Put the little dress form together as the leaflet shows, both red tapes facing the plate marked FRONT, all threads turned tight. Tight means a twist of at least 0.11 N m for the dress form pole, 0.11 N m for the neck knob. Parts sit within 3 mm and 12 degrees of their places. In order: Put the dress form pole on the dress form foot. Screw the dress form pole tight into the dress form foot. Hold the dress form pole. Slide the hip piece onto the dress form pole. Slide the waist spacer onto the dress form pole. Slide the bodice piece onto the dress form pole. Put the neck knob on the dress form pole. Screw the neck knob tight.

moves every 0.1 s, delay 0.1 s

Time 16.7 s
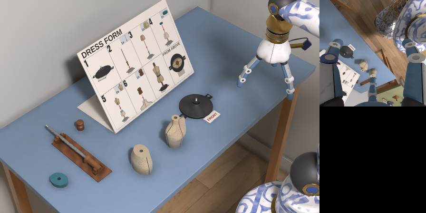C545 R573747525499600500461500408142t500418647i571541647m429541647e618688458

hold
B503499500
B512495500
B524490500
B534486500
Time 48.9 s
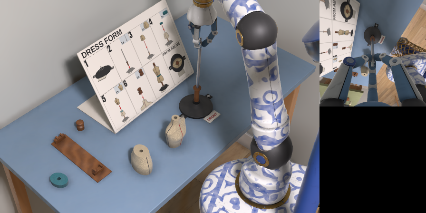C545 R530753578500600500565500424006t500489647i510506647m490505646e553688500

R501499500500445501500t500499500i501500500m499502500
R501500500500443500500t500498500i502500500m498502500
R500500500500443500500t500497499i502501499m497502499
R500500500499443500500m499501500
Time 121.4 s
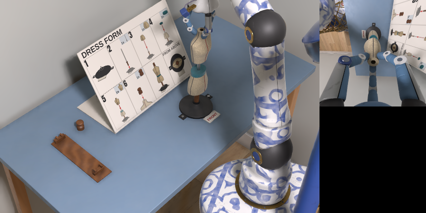C545 R530744577501600500471500596022t500483646i517510646m483510646e558687502

R500516499
R500511499
R500505499
hold
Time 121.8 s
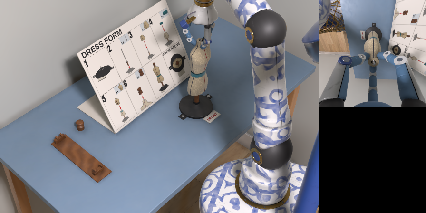C545 R530753577500600501471499596022t500483646i517511646m483511646e558687501

hold
Rt500507497i490493495m510494495
Rt500499500i499500500m501500500
Ri501500500m499500500
Rt500499500i501500500m499500500
Rt500498500i501500500m499500500
Rt500497500i502501500m498501500
Rt500491500i507503499m493503499
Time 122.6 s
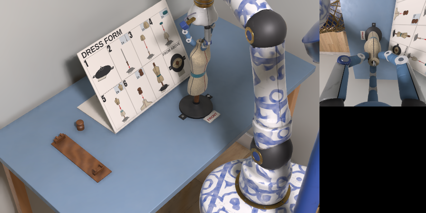C545 R530753577500600501471500596027t500481646i519512647m480512647e558687501

hold
Rt500494500i504501500m496501500
hold
hold
hold
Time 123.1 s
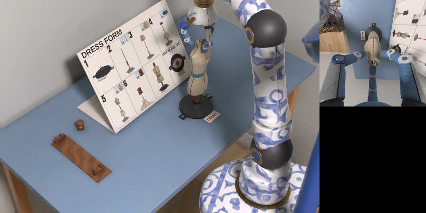C545 R530753577500600501471500596042t500471646i525514646m474514646e558687501

hold
R500499500
R500495500
R500489500
R499482500
R499474500
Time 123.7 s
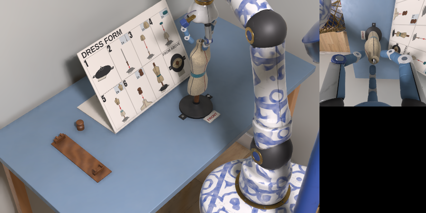C545 R530750577500600501471499596042t500471646i525514646m474514646e558687501

R493470495500499499500
R483469488500497499500
R470475479500494500500
R460484472499492500500
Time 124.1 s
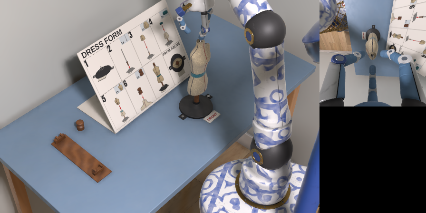C545 R523736572501600501466499594042t500471646i525514646m474514646e557687500

R453495467499490500500
R450504466499489500500
R449510467500489501500e491501499
R449515468500489501500
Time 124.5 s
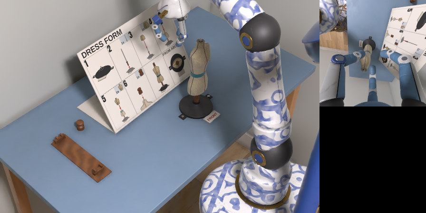C545 R502737559501600501452500588042t500471646i525514646m474514646e553687498

R451519471499489501500
R451523472499488500500
R451526475499488501500
R452528476500489501500
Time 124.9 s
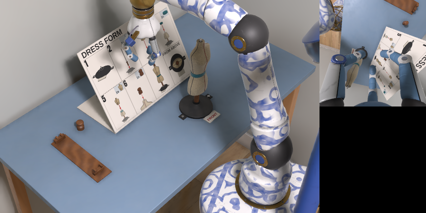C545 R481746548501600500438501579042t500471646i525514646m474514646e545690500

R453531479500489501500
R453534481500489501500
R455537484499489501500
R456539487499489501500
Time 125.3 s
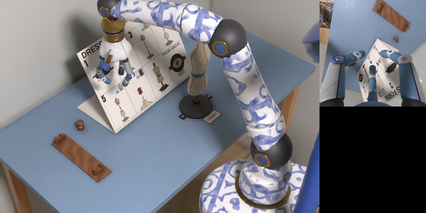C545 R461760540501600500426501568042t500471646i525514646m474514646e532696504

R458541492500489501500
R459544496500488501500
R461547500500488501500
R464549506500489501500
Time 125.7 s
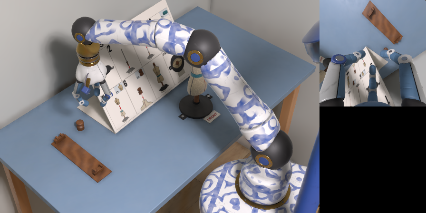C545 R446776538502600500417502556042t500471646i525514646m474514646e521705507

R469550512500489501500
R473551519500489501500
R478548524500491502500
R484542527501494502500
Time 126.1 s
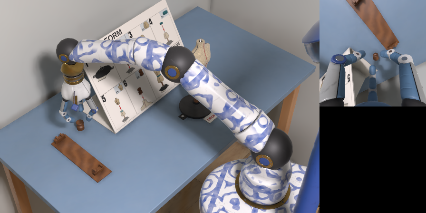C545 R432799545501600499409502541042t500471646i525514646m474514646e505727515

R491532525501497501500
R496522520
R498512513
hold
